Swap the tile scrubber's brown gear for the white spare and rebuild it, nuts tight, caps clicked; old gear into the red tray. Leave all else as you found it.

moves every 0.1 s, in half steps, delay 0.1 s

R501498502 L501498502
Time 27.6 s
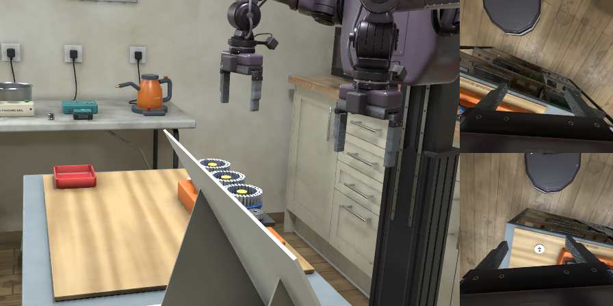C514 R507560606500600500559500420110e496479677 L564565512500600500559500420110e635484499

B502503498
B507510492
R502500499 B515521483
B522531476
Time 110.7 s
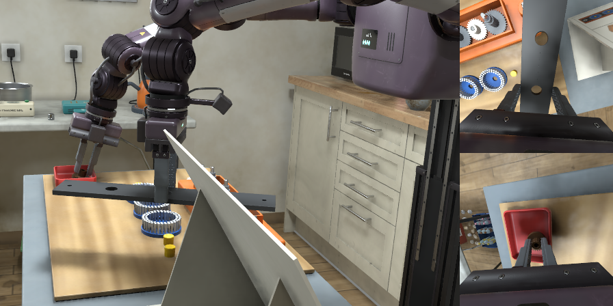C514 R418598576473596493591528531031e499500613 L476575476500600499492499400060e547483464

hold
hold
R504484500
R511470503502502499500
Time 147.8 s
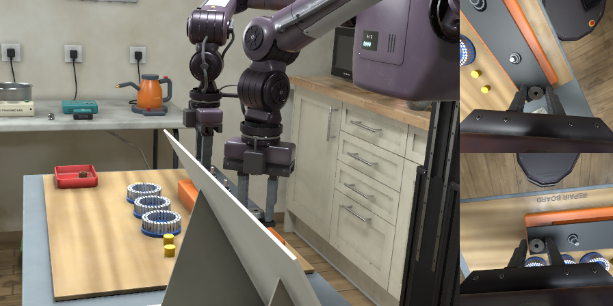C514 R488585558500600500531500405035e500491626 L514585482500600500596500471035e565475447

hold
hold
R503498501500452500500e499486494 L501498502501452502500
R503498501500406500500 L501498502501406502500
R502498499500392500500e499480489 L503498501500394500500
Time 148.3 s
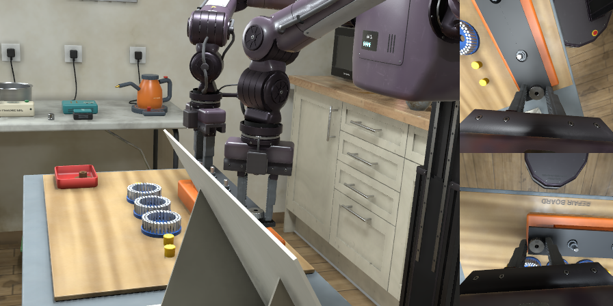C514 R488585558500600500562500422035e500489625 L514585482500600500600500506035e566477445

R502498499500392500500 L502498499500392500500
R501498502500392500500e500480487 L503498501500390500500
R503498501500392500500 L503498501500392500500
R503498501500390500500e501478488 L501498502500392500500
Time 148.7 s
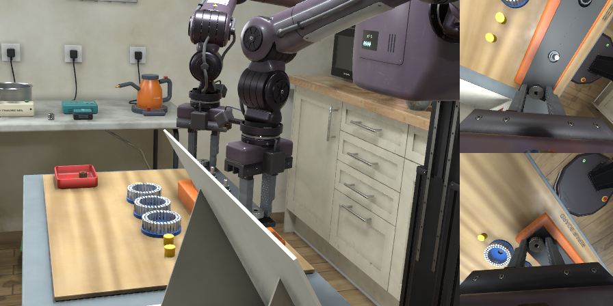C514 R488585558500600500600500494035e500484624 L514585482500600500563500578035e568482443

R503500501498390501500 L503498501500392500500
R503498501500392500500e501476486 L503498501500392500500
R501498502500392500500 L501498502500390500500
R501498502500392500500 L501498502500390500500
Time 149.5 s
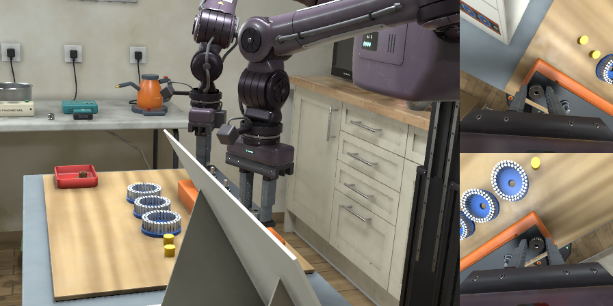C514 R488585557500600500496500600035e502475619 L514585482500600500416500554035e569489441

R502500504500392500500e498506496 L502498504500392500500e495496503
R503498501498392501500 L503500501500390500500e492494507
R503500501500392500500e497506499 L501496502500390500500
R503498501500390500500 L501498502500392500500e495500503
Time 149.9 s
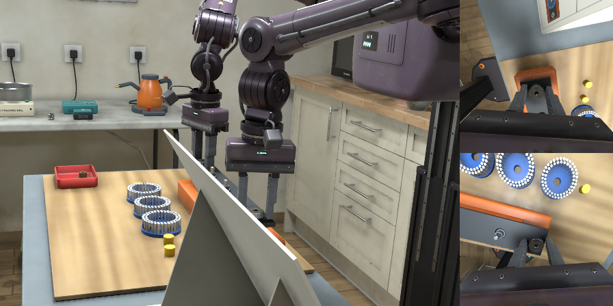C514 R488585558500600500423500564035e502475619 L514585482500600500403500474035e569489441

R501500502500390500500e499506498 L502500499500392500500e494498501
R500498500498392501500 L503498501500392500500
R503500501500392500500e499506498 L504498503500390500500e496500500
R503498501500392500500 L501498502500390500500
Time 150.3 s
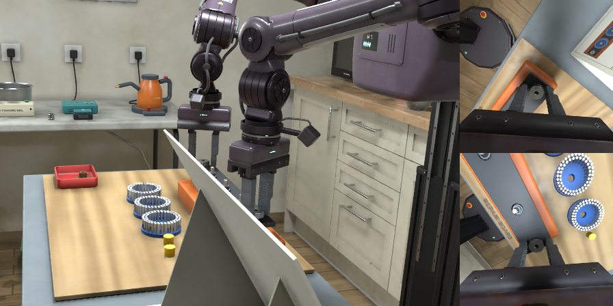C514 R488585557500600500401500486035e502475619 L514585482500600500455500411035e569489441

R502498504500392500500e499504498 L501496502500392500500e496506500
R501498502498390501500 L503498501502392499500
R503500501500398500482 L503498501500398500482
R503498501500434500500 L503500501500434500500
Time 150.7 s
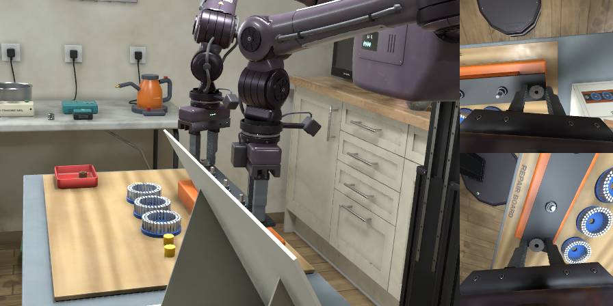C514 R488585558500600500443500418035e502473618 L514585482500600500534500406035e570492440

R503498501500474500500 L503498501500474500500
R503498501500494500500 L501498502
L501498502501498502500
hold
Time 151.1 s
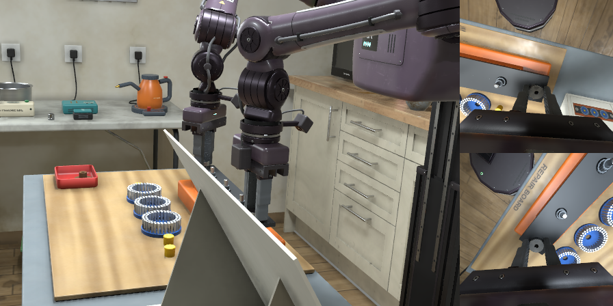C514 R488585558500600500453500412026e502472618 L514585482500600500545500411026e570492440

R503498501500500500500
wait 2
R503498501500546500500 L501500502500548500500e490486507
R503500501500592500500 L501500502500594500500e486466512
R503500501500608500500 L501500502500608500500e490460510
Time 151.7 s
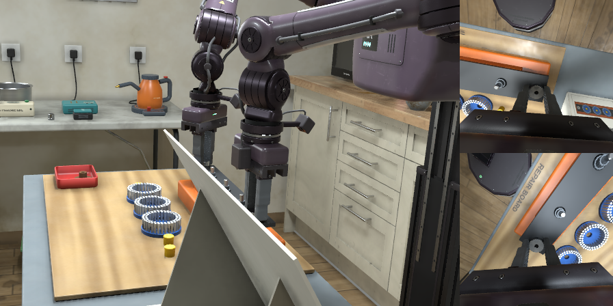C514 R488585557500600500433500426026e502475619 L514585482500600500522500402026e569489441

R503500501500610500500 L501500502500610500500
R503500501500610500500 L501500502498608501500
R503500501500610500500 L501500502498608501500
R503500501500610500500 L501500502498610501500
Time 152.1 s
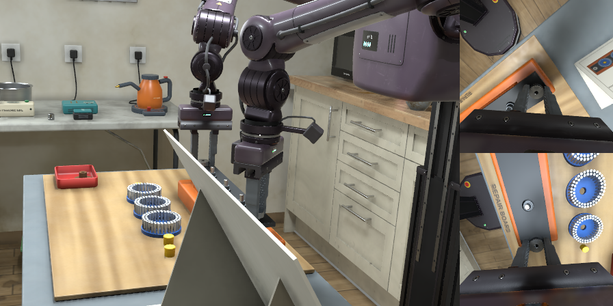C514 R488585557500600500400500500026e501481622 L514585482500600500443500418026e568484442

R503500501500610500500e497520506 L501500502498610501500
R503500501500608500500 L501500502498608501500
R503500501500608500500 L501500502501608502500
R503500501500610500500 L501500502501610502500e494480510
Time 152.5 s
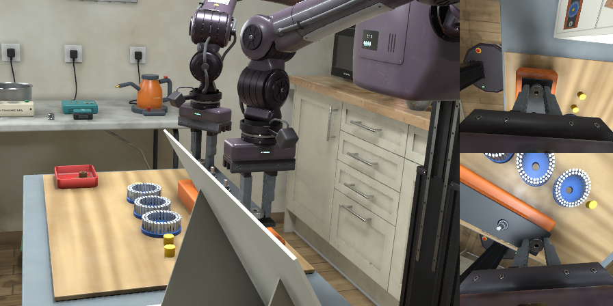C514 R488585557500600500433500574026e500486624 L514585482500600500401500488026e567480443

R503500501500610500500 L501500502499610503500
R503500501500608500500e499512498 L501500502499608503500
R503500501500608500500e500496496 L501500502501608502500e499506498
R503500501500608500500 L503500501500610500500
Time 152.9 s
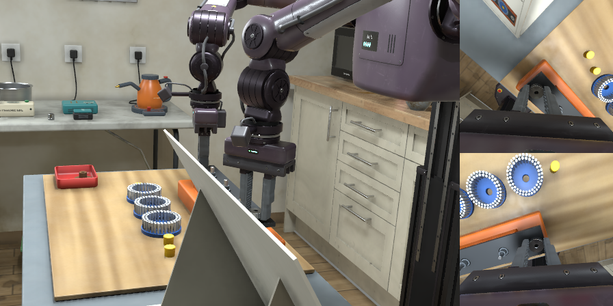C514 R488585558500600500510500599026e500488625 L514585482500600500425500566026e566477445

R503500501500608500500e499502498 L503500501500610500500e497504499
R503500501500610500500e499496494 L503500501501608502500
R503500501500610500500e500502496 L503500501501608502500e496500505
R503500501500608500500e500498496 L503500501500610500500e497508499
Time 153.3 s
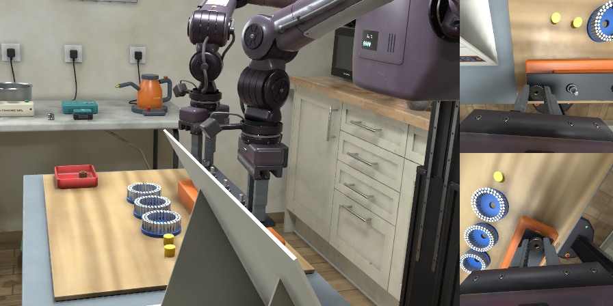C514 R488585558500600500581500559026e500488625 L514585482500600500498500600026e566477445

R503500501500608500500 L503500501500608500500
R503500501500610500500e498504496 L503500501500608500500e495506503
R503500501500610500500e499498494 L503500501498610501500
R503500501500608500500 L503500501498610501500e495506503
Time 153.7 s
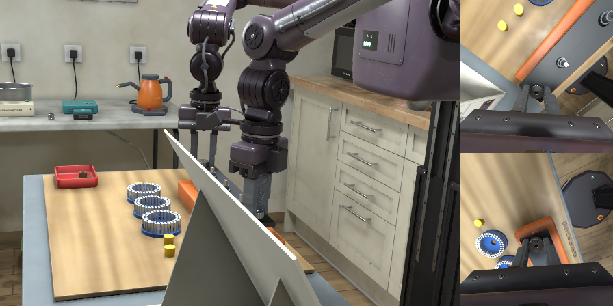C514 R488585558500600500598500479026e500488625 L514585482500600500573500568026e566477445

R503500501500608500500e499500494 L503500501498608501500
R503500501500610500500 L503500501500608500500
R503500501500602500510e499512498 L503500501500602500510
R503500501500566500509 L503500501500566500509
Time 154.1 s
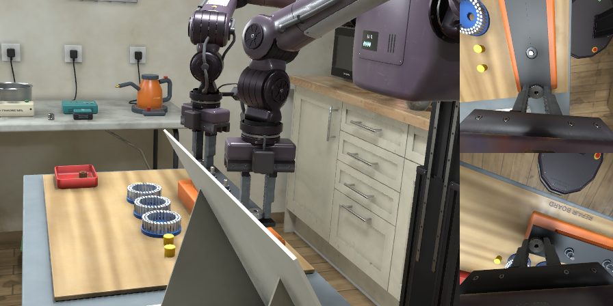C514 R488585558500600500551500414026e500489625 L514585482500600500600500492026e566475446

R503500501500528500500 L503500501500528500500
hold
hold
hold
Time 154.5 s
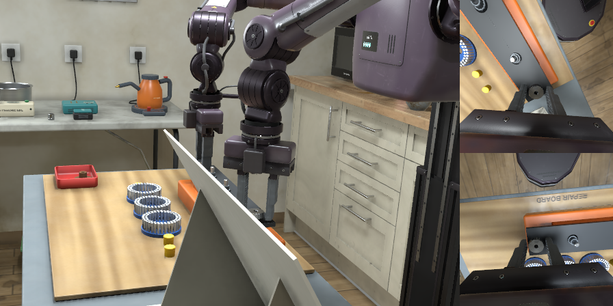C514 R488585557500600500531500405035e500490626 L514585482500600500596500471035e566474447

R501498502
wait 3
R503498501500454500500 L501498502501454502500
R503498501500408500500e499484489 L501498502501408502500
R502498499500392500500 L502498499500392500500
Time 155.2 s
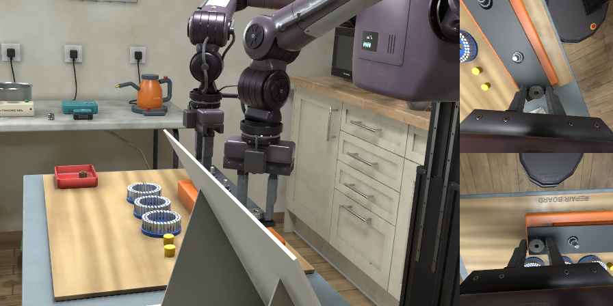C514 R488585558500600500554500416035e500488625 L514585482499600500600501495035e566476445

R502498499500390500500e500476487 L502500499500390500500
R503500501500392500500 L503500501500392500500
R503498501500392500500 L503498501500392500500
R501498502500392500500e500478484 L503498501500392500500
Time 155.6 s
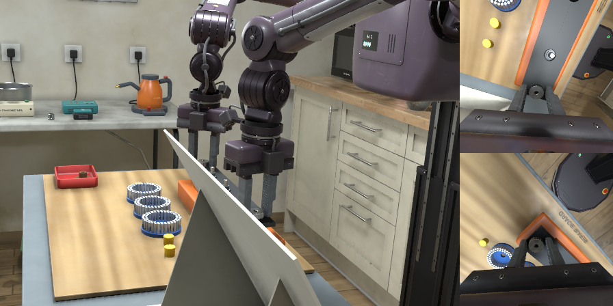C514 R488585557500600500599500483035e500484623 L514585482500600500571500571035e568482443

R501498502500390500500 L503500501500392500500
R503498501498390501500 L501498502500392500500
R503498501498392501500e503476485 L503498501500392500500e499516498
R501498502500392500500 L503500501500392500500
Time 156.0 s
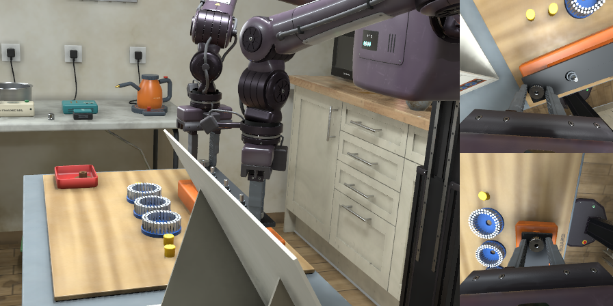C514 R488585557500600500578500562035e501478621 L514585482500600500495500600035e568486441

R501498502500392500500 L503500501500390500500
R503498501500392500500e501494493 L503498501500390500500e499516498
R503498501498390501500 L501498502500392500500e496496502
R502500504498390501500e499504498 L502498504500392500500
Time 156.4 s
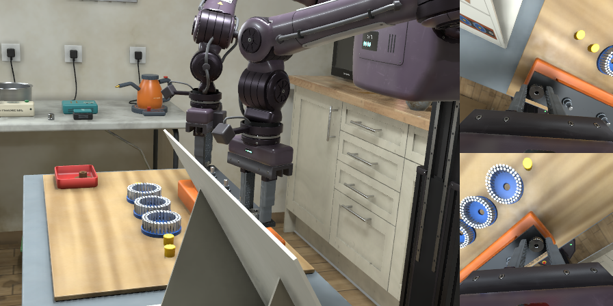C514 R488585557501600500506500600035e502475619 L514585482500600500422500563035e569488441

R501498502500392500500 L502498504500392500500
R503500501500392500500e498506496 L503500501500392500500e495498503
R502498499498392501500 L502500499500392500500
R503498501500392500500e497506499 L501498502500390500500e496500502
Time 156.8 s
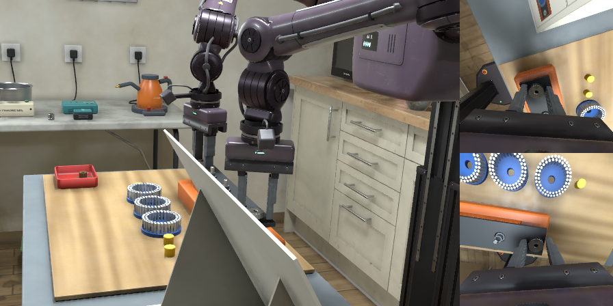C514 R488585557501600500430501572035e502475619 L514585482500600500401500485035e569489441

R501498502500390500500 L503498501500390500500e496494502
R502500504500390500500e499504498 L501498502500392500500
R501498502498392501500 L503500501500392500500e496500502
R503498501500392500500e499506498 L503498501500392500500e493494504
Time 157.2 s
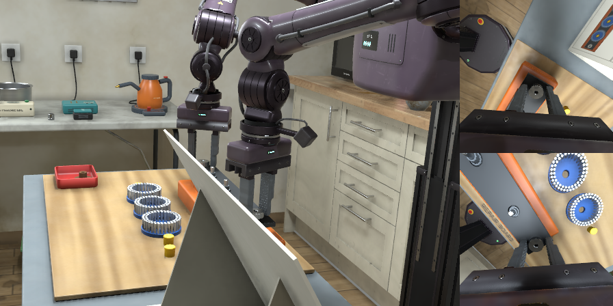C514 R488585558500600500400500496035e502474619 L514585482500600500445500416035e569489441

R502498499500392500500 L501496502501392502500
R504500503500392500500e497506499 L503500501500392500500e502516499
R501498502498398501482 L503500501500398500482
R501500502500434500500 L501498502500434500500
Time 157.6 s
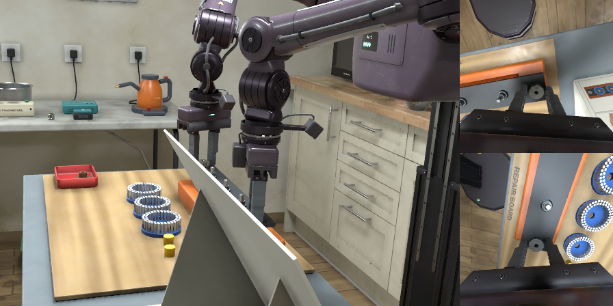C514 R488585557500600500435500424035e502475619 L514585482500600500524500403035e569491440

R501498502500472500500 L503498501500472500500
R503498501 L503498501
hold
hold
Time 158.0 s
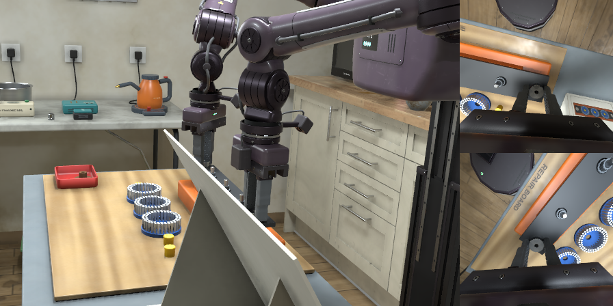C514 R488585558500600500453500412027e502474619 L513585482499600500544500410027e570492440

hold
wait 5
R504498503500546500500 L503500501500546500500e492488507
R504498503500592500500 L503500501500594500500
R504498503500608500500 L503500501500608500500
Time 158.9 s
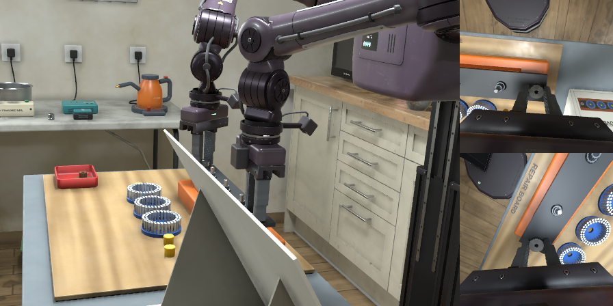C514 R488585558500600500426500433027e501476620 L513585482499600500511500401027e569489441

R504498503500610500500 L503500501500608500500
R504498503500610500500 L503500501500610500500e488484511
R504498503500610500500 L503500501498610501500
R504498503500610500500 L503500501498608501500
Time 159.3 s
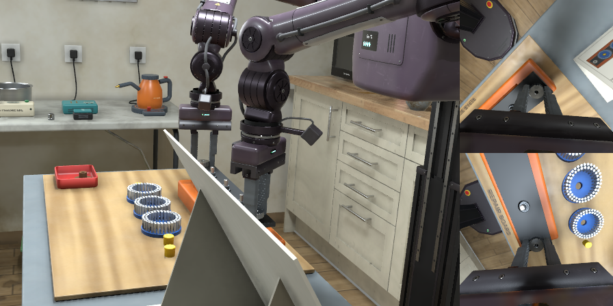C514 R488585558500600500401500510027e501482623 L514585482499600500433500425027e569486441

R504498503500610500500e496520502 L503498501498608501500e491478512
R504498503500610500500 L503498501498610501500
R504498503500608500500 L503498501498610501500
R502498504500608500500 L502498499498608501500e489480513
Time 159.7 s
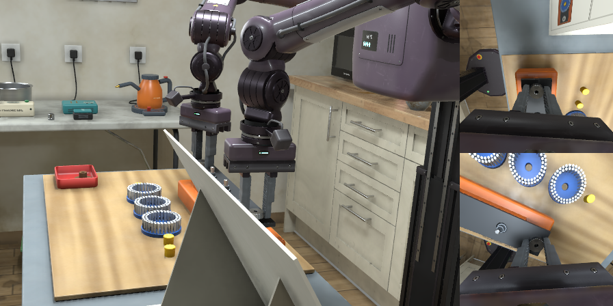C514 R488585558500600500441500581027e500487625 L514585482500600501400500500027e568482443

R502498504500610500500e499508498 L502498499498608501500
R502498504500610500500e499498494 L502498499498608501500
R502498504499610498500 L502498499498608501500e494496506
R502498504499610498500e500498496 L502498499499610503500
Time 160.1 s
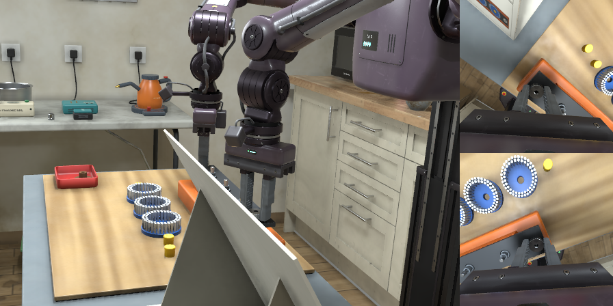C514 R488585558500600500521500598027e500489625 L514585482500600500432500574027e566478445

R502498504500610500500 L500498500499610503500e496506502
R502498504500608500500e499506498 L501498502498608501500
R502498504500608500500e499498494 L501498502500608500500e496504502
R502498504500610500500 L501498502500610500500
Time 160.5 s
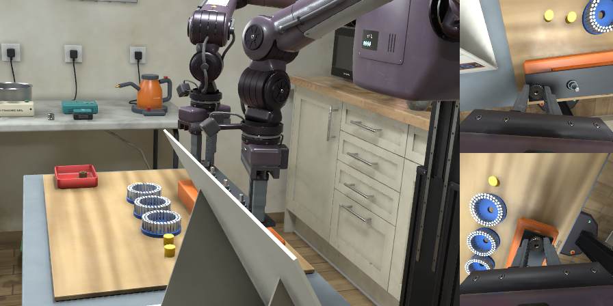C514 R488585557500600500586500551027e500488625 L514585482500600500509500600027e566477445

R502498504500610500500e500502496 L501498502498610501500e494498506
R502498504500610500500e498496492 L501498502498610501500e499506498
R504498503502610499500e498500496 L501498502500610500500
R503498501500610500500e499498494 L503498501500610500500e496504502
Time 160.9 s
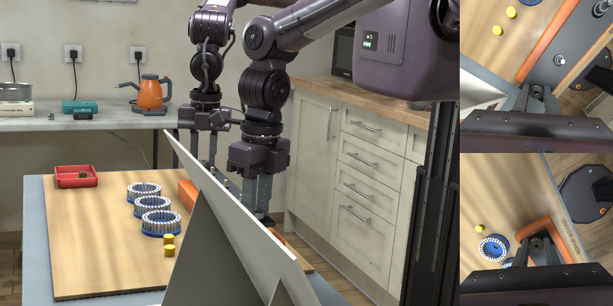C514 R488585558500600500595500470026e500488625 L514585482500600500580500560026e566477445

R503498501500610500500 L503498501500612500500
R503498501500612500500e498514501 L503498501500612500500e496504502
R500498500500606500507 L501498502500606500510
R500498500500570500500 L503498501500568500508
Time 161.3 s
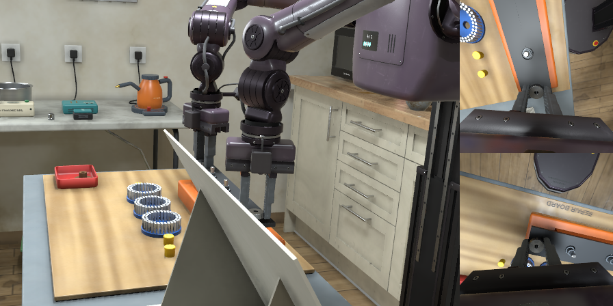C514 R489585558500600500545500410027e500490626 L514585482500600500599500483028e567477445

R501498502500532500500 L501498502500530500500
hold
hold
hold
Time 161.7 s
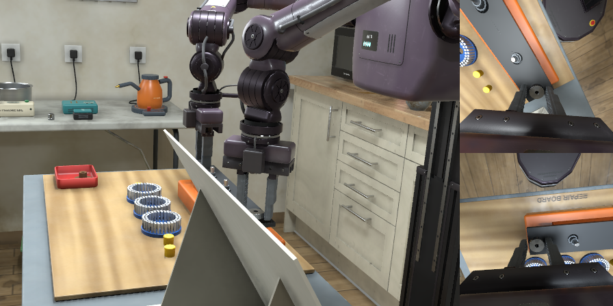C514 R488585558500600500532500405035e500491626 L513585482500600500596500470035e566477445

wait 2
R501478502e501476497 L503478501
R501462502500492500500e503458496 L503462501500492500500
R504470500500454500500e503462496 L504472503500454500500
R505490502500412500540e501480493 L505490502500412500540
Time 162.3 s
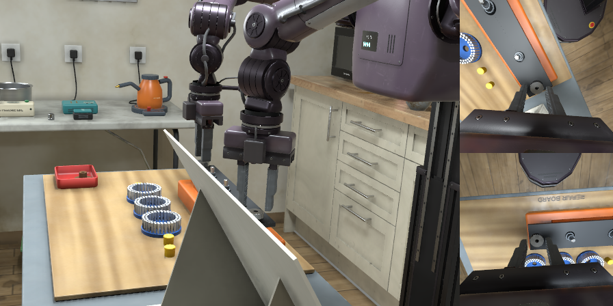C514 R488580558500600500546500411035e501485626 L514580482500600500599501485035e568475444

R501498502500394500540e501482493 L502500499500394500540
R500500500500392500540 L500500500500392500540
R502500499500392500540 L501500502500392500540
R500496500500398500540e501478486 L503498501500392500540
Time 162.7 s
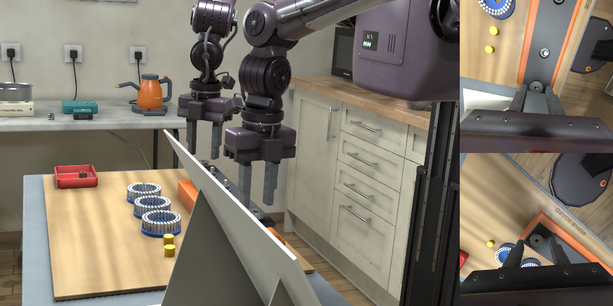C514 R488580558500600500596500473062e501481625 L513580482500600500578500562035e569480442

R490486499500432500530 L503498501500390500540
R476478497500470500500 L503498501500392500540
R465484494500488500500 L503500501500392500540
R457494492500492500500 L501500502500390500530e499510498
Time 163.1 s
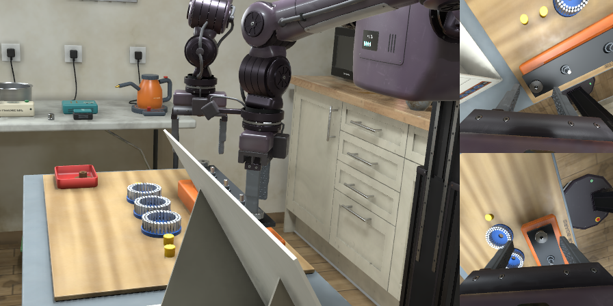C514 R483577557500600500600500506092e501477622 L514580482500600500506500600075e570485441

R455502493500490500500 L501500502500390500500e494492506
R458504493498490501500 L503498501500392500500
R458506493499490503500 L503496501501392502500e496500505
R458508493501490502500 L498496505500396500500e490496507
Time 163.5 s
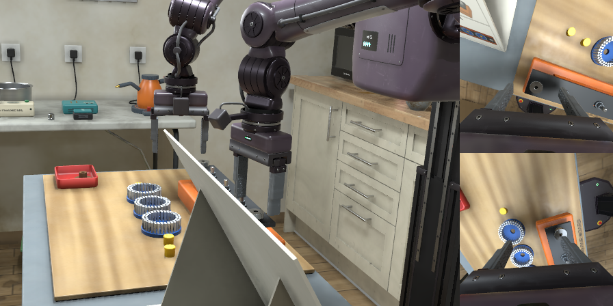C514 R473578555500600500599500514092e501478617 L514580482500600500430500571092e570484441

R459512492500490500500 L472486520500422500500
R459516492500490500500 L446480538500450500500e443486547
R460522494500490500500 L427486551500462500500e431482562
R464526497498490501500 L422496554500466500500e427500571
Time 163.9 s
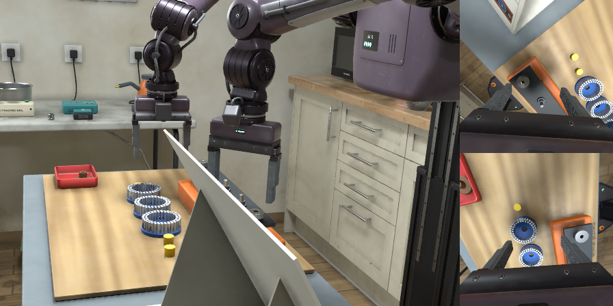C514 R463582552501600500598499522092e500481610 L503577488500600500405500531092e560481449

R473532496498490501500 L424504553500466500500e433516570
R478536498501490502500 L424508553500464500500e438522575
R486542496501490502500 L427516551499464503500e440528582
R494544497498490501500e497544481 L429526550499464503500
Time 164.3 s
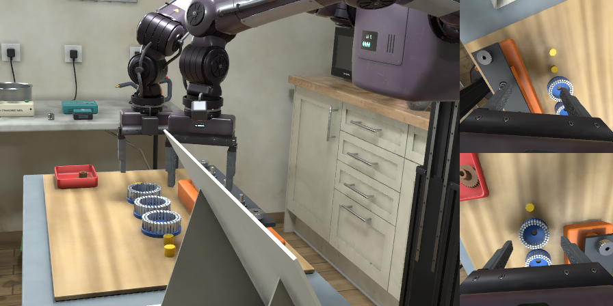C514 R458590551501600500596499530092e499486604 L485579500500600500400500504092e546485465

R498528501 L433540545501464502500
L444552539501466502500
R502496499501500502500 L466552525498466501500
L485548510498466501500
